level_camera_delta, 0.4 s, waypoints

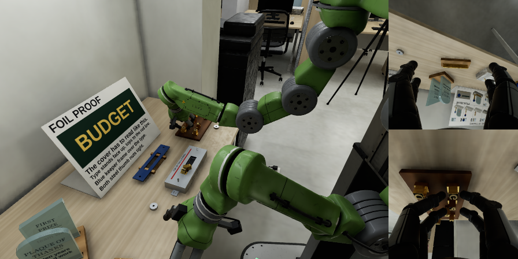R -52 610 920, 17 86 47, -95 0 33, 25, tips 18 -21 146, 18 20 147, -18 20 147, -18 -20 147. L -52 492 263, -47 88 -1, 1 0 -100, 126, tips 18 74 147, 18 -74 147, -18 -74 147, -18 74 147. Base. Camera 1478, -1 57 82, 100 1 0

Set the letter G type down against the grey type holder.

R500500500500500500487t500507501i500492500m500494500r500507500 L500500500m500500500r500500500 B500500500
